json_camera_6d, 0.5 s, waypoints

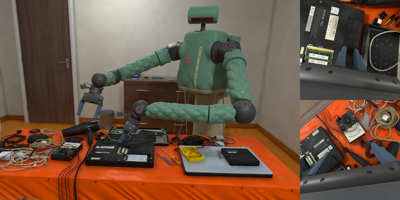R -343 82 1181, -26 93 -26, -89 -13 44, 110. L -157 215 1173, -54 82 21, 4 -23 97, 20. Camera 530, 2 -97 -23
{"right": {"position": [-0.343, 0.082, 1.181], "rotation": [-0.375, -0.347, -0.859, -0.889, -0.127, 0.440], "gripper": 0.110}, "left": {"position": [-0.157, 0.215, 1.173], "rotation": [-0.843, -0.531, -0.089, 0.041, -0.229, 0.973], "gripper": 0.020}}

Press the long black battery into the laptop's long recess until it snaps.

{"right": {"position": [-0.345, 0.084, 1.180], "rotation": [-0.376, -0.345, -0.860, -0.889, -0.128, 0.440], "gripper": 0.110}, "left": {"position": [-0.153, 0.192, 1.174], "rotation": [-0.847, -0.525, -0.082, 0.050, -0.232, 0.971], "gripper": 0.060}}
